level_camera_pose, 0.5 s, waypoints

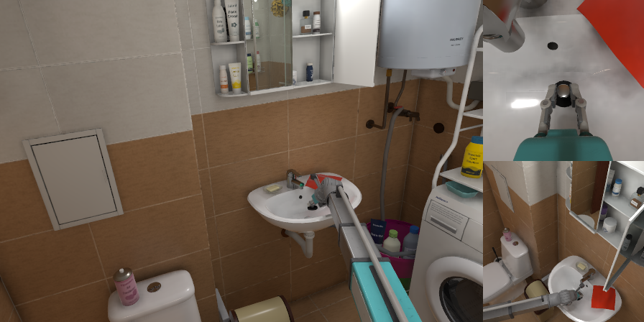R 267 735 1213, -24 74 63, 93 0 36, 19. Camera 1531, -3 38 92, 100 8 0
R567684553476574563593500536019

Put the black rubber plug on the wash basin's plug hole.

R567693553475572565593500536001
